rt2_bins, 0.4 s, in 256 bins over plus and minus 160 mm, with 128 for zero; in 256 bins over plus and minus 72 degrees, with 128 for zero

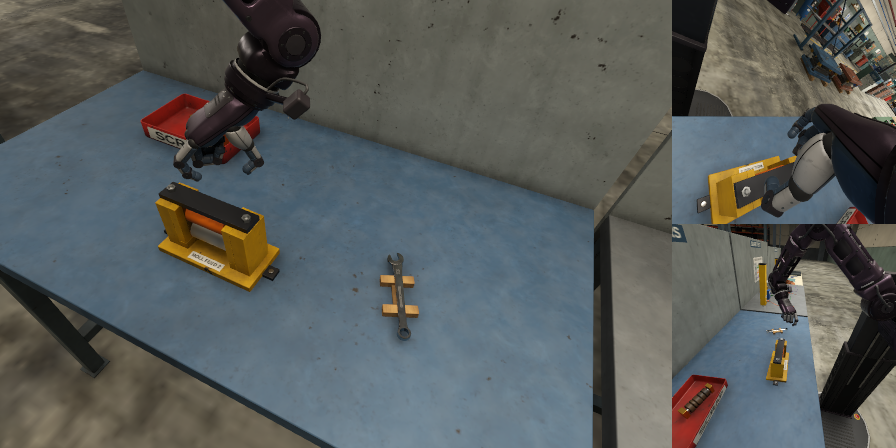R 5 -473 232, 0 0 -100, 64 77 0, 35, tips 13 7 93, 12 72 94, 6 37 62, -8 34 55, -18 33 50. Base. Camera -327 -205 573, 34 -60 -72, -84 -54 5

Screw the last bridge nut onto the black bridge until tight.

1 128 128 128 128 128 128 145 128 128 128 128 128 128 128 128 128 128 128 128 128 128 128 128 128 128
